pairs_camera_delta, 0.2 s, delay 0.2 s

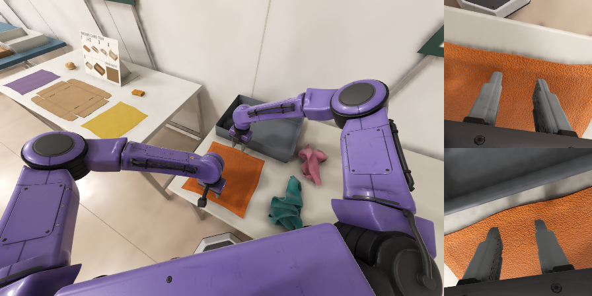R 85 -7 757, 0 58 81, 82 46 -33, 41. L -37 180 625, 0 58 81, -89 -38 27, 40. Base. Head -11 54. Camera 1490, 0 -58 -81

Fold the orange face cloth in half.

R: position x=-1 y=+18 z=+19 rotation rx=+0.0 ry=-4.5 rz=-6.0 | L: position x=+7 y=+15 z=+20 rotation rx=+0.0 ry=-0.2 rz=-0.3 | base forward=+0 left=+0 turn_left=+0.0 | head pan=+0.1 tilt=+0.0
